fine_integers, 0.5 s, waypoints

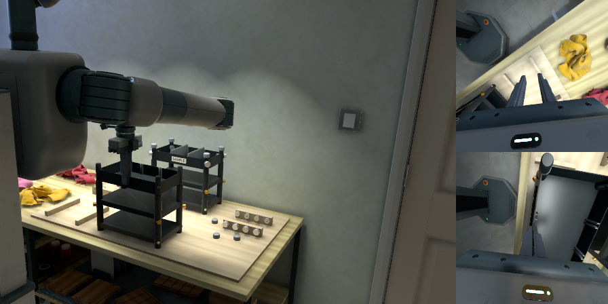R 445 22 1022, 1 0 -100, 100 0 1, 1. L 462 418 1013, 0 0 -100, 42 91 0, 32. Base. Camera -626 -879 1511, 87 41 -26, 44 -90 5
44491,2235,102191,22128,22236,122,147,46168,41845,101265,-6765,-30661,53,3192,0,0,0

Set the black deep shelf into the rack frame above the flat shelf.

44549,2144,102203,22128,22236,91,2103,46158,41811,101290,-6766,-30654,9,3192,7,25,1
